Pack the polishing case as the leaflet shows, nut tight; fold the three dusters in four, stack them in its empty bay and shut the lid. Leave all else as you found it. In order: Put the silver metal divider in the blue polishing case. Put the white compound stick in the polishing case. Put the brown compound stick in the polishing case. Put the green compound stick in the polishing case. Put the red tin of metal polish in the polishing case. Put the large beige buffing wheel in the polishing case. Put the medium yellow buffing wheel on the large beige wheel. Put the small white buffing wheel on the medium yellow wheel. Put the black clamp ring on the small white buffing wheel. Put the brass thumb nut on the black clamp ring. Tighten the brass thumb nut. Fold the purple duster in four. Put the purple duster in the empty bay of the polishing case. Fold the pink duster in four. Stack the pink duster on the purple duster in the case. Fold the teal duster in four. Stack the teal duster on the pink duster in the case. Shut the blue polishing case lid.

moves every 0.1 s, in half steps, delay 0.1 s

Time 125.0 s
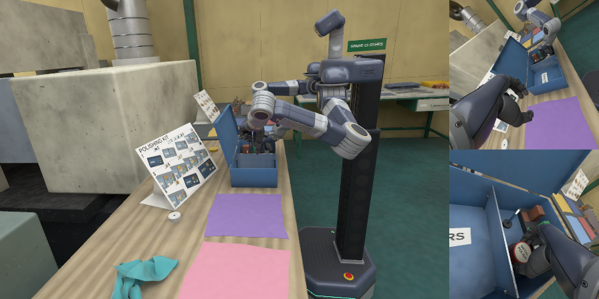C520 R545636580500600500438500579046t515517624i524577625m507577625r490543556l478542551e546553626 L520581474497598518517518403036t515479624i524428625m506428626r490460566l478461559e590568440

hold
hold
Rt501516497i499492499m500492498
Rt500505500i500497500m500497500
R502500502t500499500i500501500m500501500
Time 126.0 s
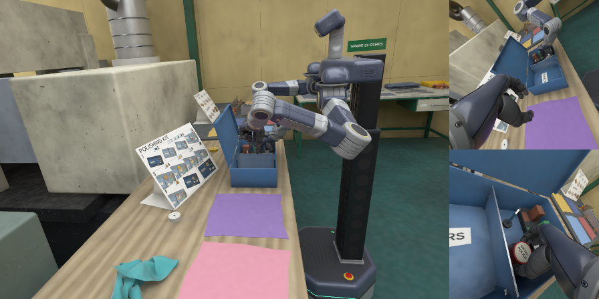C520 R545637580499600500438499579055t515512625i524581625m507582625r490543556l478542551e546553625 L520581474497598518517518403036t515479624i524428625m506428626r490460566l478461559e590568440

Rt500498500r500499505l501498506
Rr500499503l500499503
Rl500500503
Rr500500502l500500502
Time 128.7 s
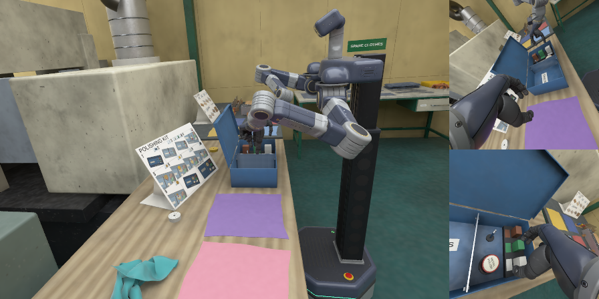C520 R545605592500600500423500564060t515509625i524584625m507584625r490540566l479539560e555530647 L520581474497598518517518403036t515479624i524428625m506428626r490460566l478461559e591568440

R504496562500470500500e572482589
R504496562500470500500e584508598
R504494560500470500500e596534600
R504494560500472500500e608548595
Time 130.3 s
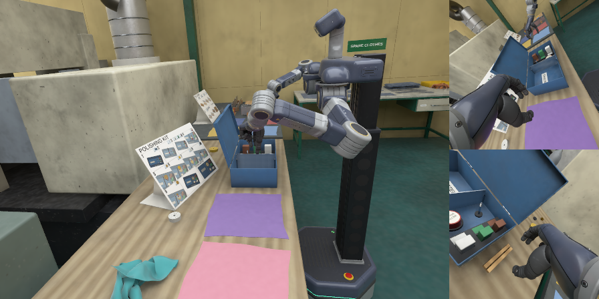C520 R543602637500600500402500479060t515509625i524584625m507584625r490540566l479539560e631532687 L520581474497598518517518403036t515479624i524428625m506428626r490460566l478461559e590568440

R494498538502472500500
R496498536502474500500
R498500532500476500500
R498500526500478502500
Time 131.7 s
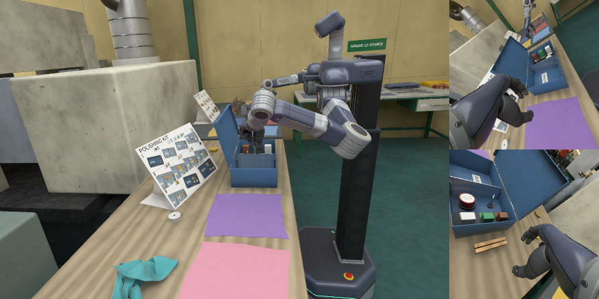C520 R540602651500600500415500447060t515509625i524584625m507584625r490540566l479539560e635543688 L520581474497598518517518403036t515479624i524428625m506428626r490460566l478461559e590568440

R502500500
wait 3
B505497503
B514490510
R500502502 B526482518
B537476524
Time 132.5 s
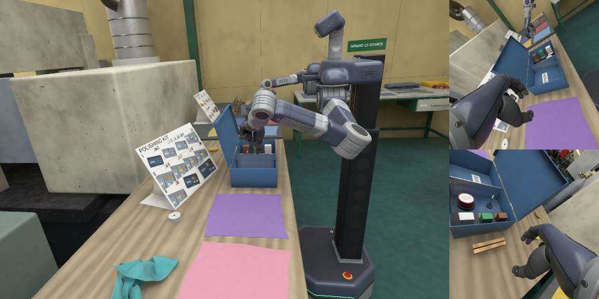C520 R538602651500600500416500446060t515509625i524584625m507584625r490540566l479539560e631544691 L520581474496598518518519403036t515479624i524428625m506428626r490460566l478461559e589568441

B545471529
B549468533
B550468534
B548469532
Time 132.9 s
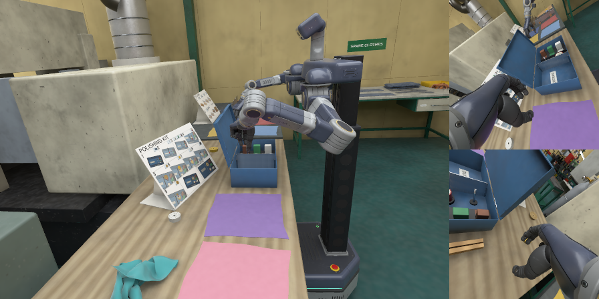C520 R513603659500600500421500439060t515509625i524584625m507584625r490540566l479539560e604544705 L510581480495598518526518405036t515479624i524428625m506428626r490460566l478461559e583568453

B543473528
B535478523
B524484517
B512491509
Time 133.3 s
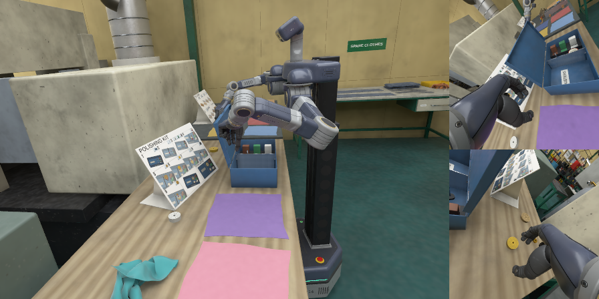C520 R487603663501600500427500432060t515509625i524584625m507584625r490540566l479539560e574543716 L500581485494598517534518408036t515479624i524428625m506428626r490460566l478461559e576568464

hold
hold
hold
hold
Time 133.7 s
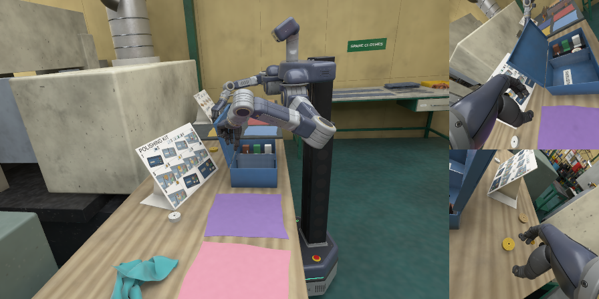C520 R484602663500600500428500431060t515509625i524584625m507584625r490540566l479539560e570543718 L500581485493598517536518408036t515479624i524428625m506428626r490460566l478461559e575569466

hold
hold
hold
hold
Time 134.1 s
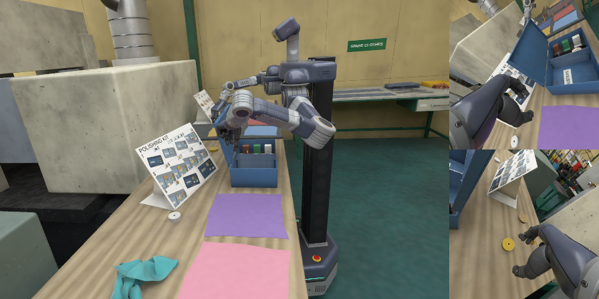C520 R483603663500600500428500431060t515509625i524584625m507584625r490540566l479539560e569544718 L498581485494598517536518408036t515479624i524428625m506428626r490460566l478461559e575568466

hold
R500500500t500499500i500501500m500501500
R490502495t500491500i500509500m500510500
R483504489t500484500i499513500m500516500
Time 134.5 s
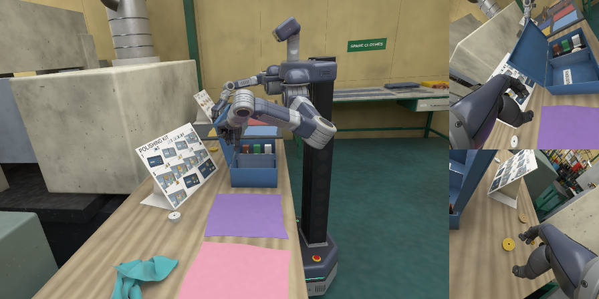C520 R484602663500600500428500431060t515509625i524584625m507584625r490540566l479539560e569544718 L499581485494598517536518408036t515479624i524428625m506428626r490460566l478461559e575568466

R473504484t500486500i499512500
R465504482500498500500i500508500
R457506477
R450510473e437498490
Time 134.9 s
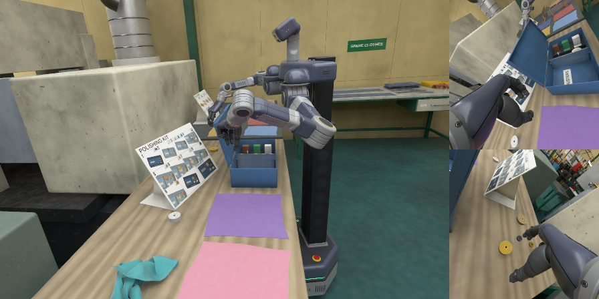C520 R478603660501600500428500430090t515494625i523598626m507599625r490540566l479539560e561544718 L499581485494598517536518408036t515479624i524428625m506428626r490460566l478461559e575568466

R444510468500498502500e431498486
R440510466
R440512464
R444514462
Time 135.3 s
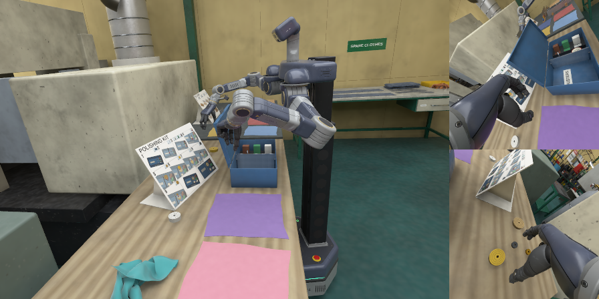C520 R465606653500600500429500429092t515493625i524600626m507600625r490540566l479539560e547545715 L499581485494598517536518408036t515479624i524428625m506428626r490460566l478461559e575568466

R446518460e436510472
R451522459500498502500e436510468
R453526455e440514466
R455528455e440514462
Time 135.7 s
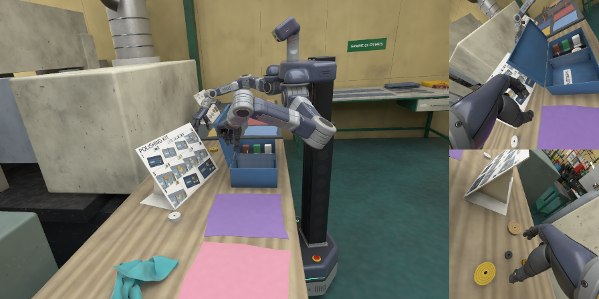C520 R453610644501600500430500429092t515493625i524600626m507600625r490540566l479539560e532547709 L499581485494598517536518408036t515479624i524428625m506428626r490460566l478461559e575568466

R459528455
R463522460
R470520466
R474518470
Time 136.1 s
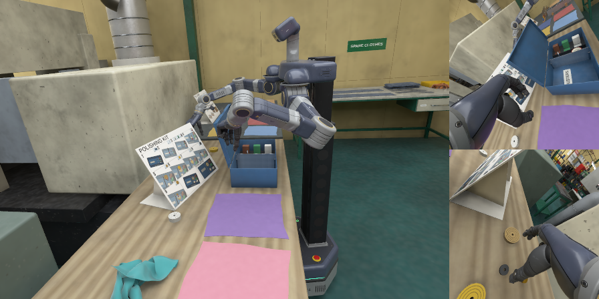C520 R443616634500600500430500429092t515493625i524600626m507600625r490540566l479539560e521551701 L499581485494598517536518408036t515479624i524428625m506428626r490460566l478461559e575568466

R479514477
R485510483
R493504492
hold
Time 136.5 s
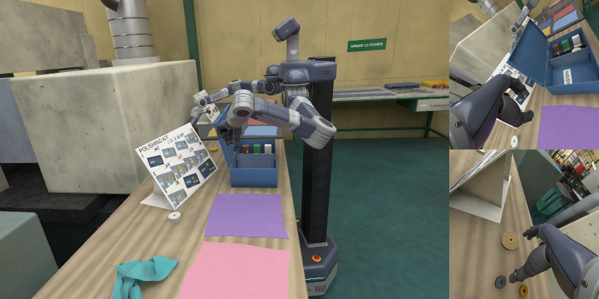C520 R438620629500600500430500429092t515493625i524600626m507600625r490540566l479539560e515553695 L499581485494598517536518408036t515479624i524428625m506428626r490460566l478461559e575568466

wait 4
R502498502
hold
hold
R500502498
R497506492
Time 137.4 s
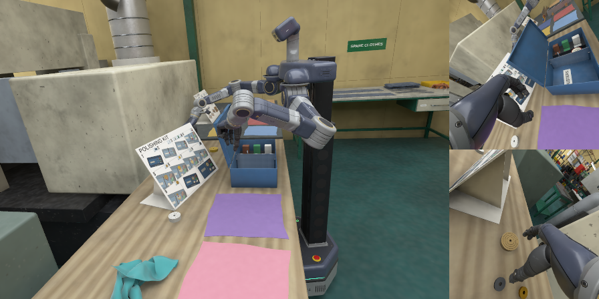C520 R438620628500600500430500429092t515493625i524600626m507600625r490540566l479539560e515554695 L499581485494598517536518408036t515479624i524428625m506428626r490460566l478461559e575568466

R495512486
R493516484
R491518479
R488520475e478506473
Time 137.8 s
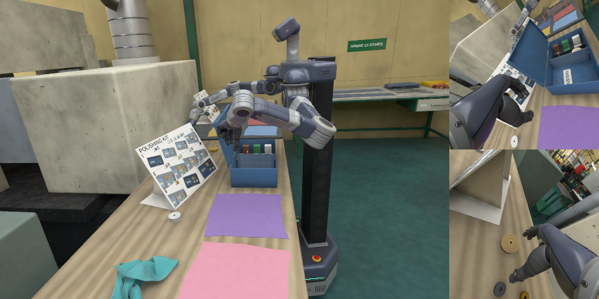C520 R436622625500600500430500429092t515493625i524600626m507600625r490540566l479539560e513555693 L499581485494598517536518408036t515479624i524428625m506428626r490460566l478461559e575568466

R486522475500502500500
R486524473
R488528473
R489530477
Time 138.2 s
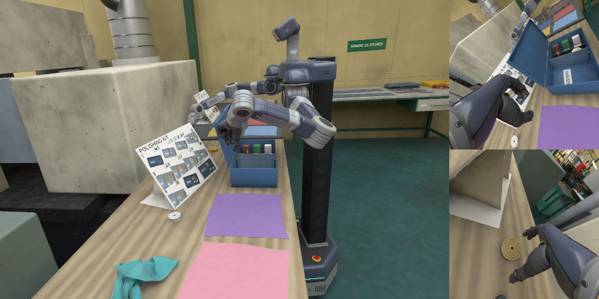C520 R433628620500600500429500429092t515493625i524600626m507600625r490540566l479539560e509557687 L499581485494598517536518408036t515479624i524428625m506428626r490460566l478461559e575568466

R493532484
R495534490
R498534494
R500534498
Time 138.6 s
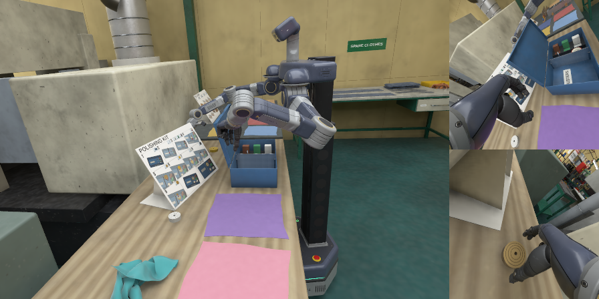C520 R430635615500600500429500429092t515493625i524600626m507600625r490540566l479539560e506562682 L499581485494598517536518408036t515479624i524428625m506428626r490460566l478461559e575568466

R502530500e495516488
R502526500
R502518502
R502514502
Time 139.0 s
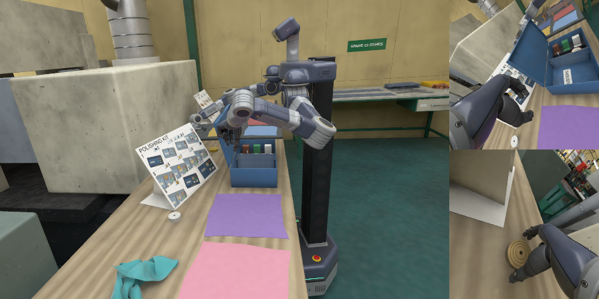C520 R430642615500600500429500429092t515493625i524600626m507600625r490540566l479539560e506566680 L499581485494598517536518408036t515479624i524428625m506428626r490460566l478461559e575569466

R502508502
hold
hold
hold
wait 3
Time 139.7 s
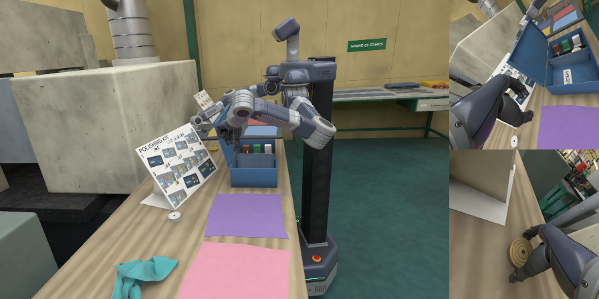C520 R430644615500600500429500429092t515493625i524600626m507600625r490540566l479539560e506568679 L499581485494598517536518408036t515479624i524428625m506428626r490460566l478461559e575569466

hold
R502500502t500502500i500497500m500497500
R502502502t500504500i500496500m500495500
hold
Rt500504500i500497500m500495500
Rt500504500i500496500m500495500
Rm500495500
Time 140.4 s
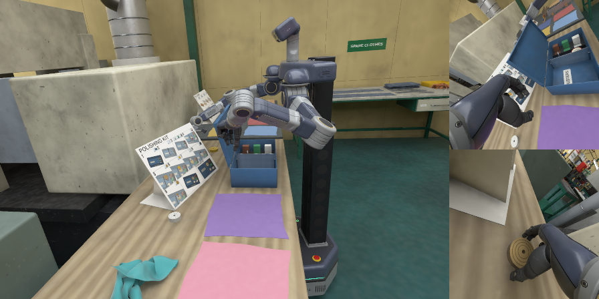C520 R430645615500600500429500429083t515498625i524596626m507595625r490540566l479539560e506568679 L499581485494598517536518408036t515479624i524428625m506428626r490460566l478461559e575569466

Rt500503500i500497500m500495500
Rt500503500i500497500m500495500
Rt500503500i500496500m500495500
Rt500503500m500495500
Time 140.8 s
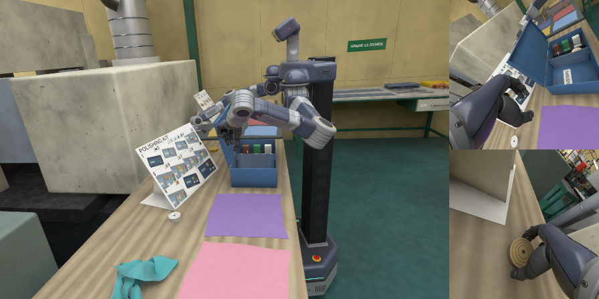C520 R430645615500600500429500429073t515502625i524591626m507588625r490540566l479539560e506568679 L499581485494598517536518408036t515479624i524428625m506428626r490460566l478461559e575569466

Rt500503500i500496500m500495500
Rt500498500i500496500m499500500
Rm500501500
Ri500496500
Rt500499500i500496500
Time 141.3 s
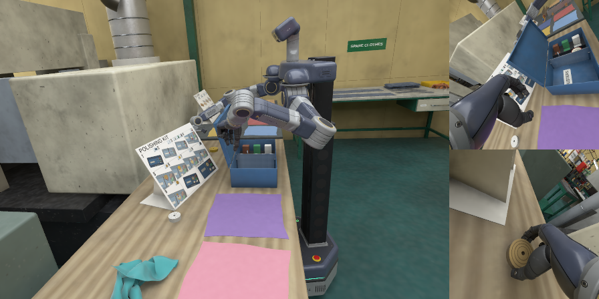C520 R430645615500600500429500429069t515502625i524586626m506586626r490540566l479539560e506568679 L499581485494598517536518408036t515479624i524428625m506428626r490460566l478461559e575569466

Rt500499500i500496500
Rt500504500i500500499m500498499
Rt500512500i499497499m500494499r500500497l500501498
R502496502t501519500i499494500m500491499l501500497
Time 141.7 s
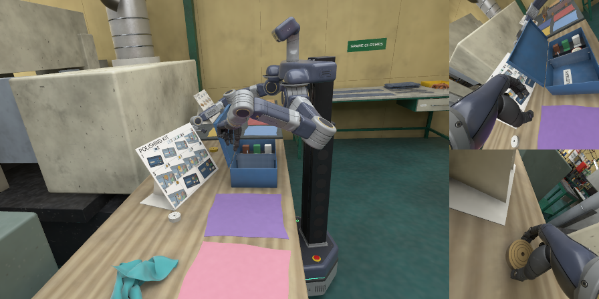C520 R430645615500600500429500429069t515500625i524583626m506586625r490540566l479539560e506568679 L499581485494598517536518408036t515479624i524428625m506428626r490460566l478461559e575569466

R504486502i499492500
R504474502t501517500i499489500m500490499r500500497l501501497
R502462502l501500497
R504454502r500500497
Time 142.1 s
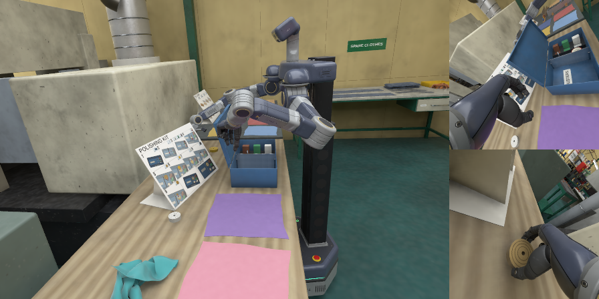C520 R430642615500600500429500429065t515504625i524584625m506584625r490540563l479539557e506566680 L499581485494598517536518408036t515479624i524428625m506428626r490460566l478461559e575569466

R507446508t500518499r500500497l500500498e503466516
R515446515e507462522
R526452532500498500500r499501497l500501498e518468535
R537462546500496498500
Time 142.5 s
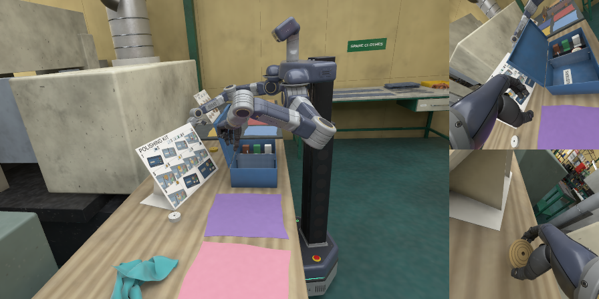C520 R432631617500600500429500429064t515504625i524583626m506583625r491540559l479540554e507559684 L499581485494598517536518408036t515479624i524428625m506428626r490460566l478461559e575569466

R544468557
R548472561498498500500r500501498l500501499
R548472561498496500500e553490553
R548472561e551484547
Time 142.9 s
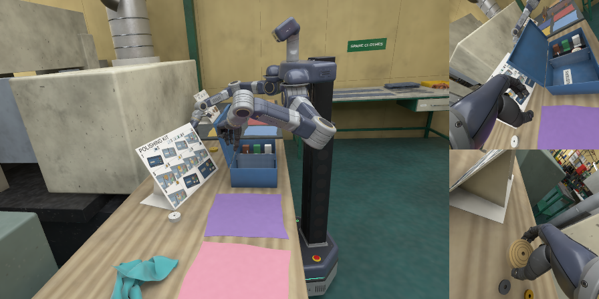C520 R440624628500600500431500428064t515504624i524583626m506583625r490541557l479541552e516555696 L499581485494598517536518408036t515479624i524428625m506428626r490460566l478461559e575569466

R548474561500496500500
R550476559r500502499l500501499
R552476557500496498500
R557478554500494498500e560490534
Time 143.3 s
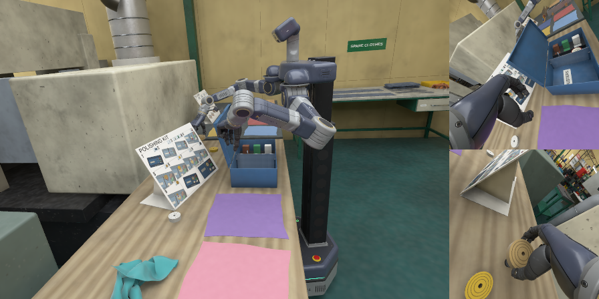C520 R451618641499600500432499426064t515504624i524583626m506583625r490542556l478541551e529553707 L499581485494598517536518408036t515479624i524428625m506428626r490460566l478461559e575569466

R561482548500494500500
R567488542500492498500
R570492539500492498500
R572494537500492500500e571498521
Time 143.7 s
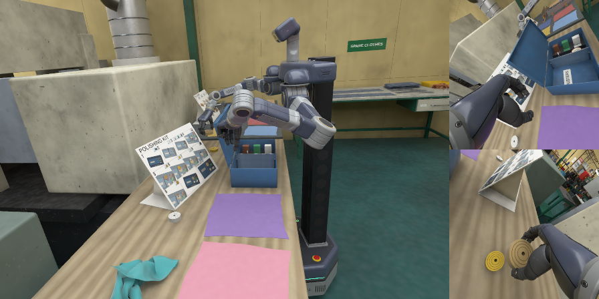C520 R464614652500600500436500423064t515504624i524583626m506583625r490543555l478542551e544552714 L499581485494598517536518408036t515479624i524428625m506428626r490460566l478461559e575569466

R574494535500490500500
R574494535500490498500
R574492535500490498500
R574492535500490498500e578500505
